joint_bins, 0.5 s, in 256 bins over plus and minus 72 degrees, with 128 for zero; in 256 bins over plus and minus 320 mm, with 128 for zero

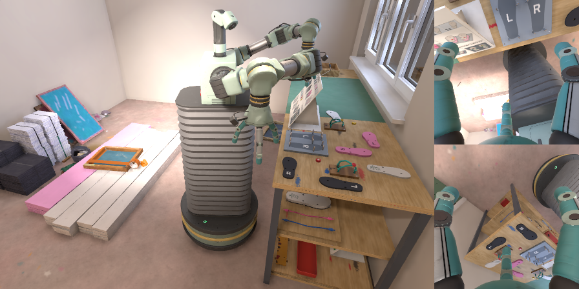R joints 111 22 72 112 32 112 -84, 165 -588 278, 0 0 -100, 0 100 0, 142, tips 0 -82 147, 71 41 147, -71 41 147. L joints 112 12 -85 90 -111 123 -52, 453 -2 328, 0 0 -100, 0 -100 0, 142, tips 0 82 147, 71 -41 147, -71 -41 147. Torso joints 326. Base. Camera 77 -1294 709, -5 86 -52, 100 5 -3

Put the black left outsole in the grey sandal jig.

128 127 128 129 128 128 128 255 128 128 128 128 128 128 128 128 128 128 129 128 128 128 128 128 255 128 128 128 128 128 128 128 128 128 128 130 74 115
